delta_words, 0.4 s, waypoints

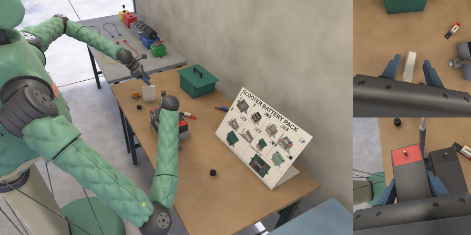R -90 887 1018, -26 82 52, 89 0 45, 65. L -179 865 1337, 57 82 7, 13 0 -99, 52. Base. Camera 1018, -1 66 75, 100 1 0

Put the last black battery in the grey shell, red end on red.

R down 3 near 3 tipaway 2 tipleft 1 close 10 L right 0 B500500500
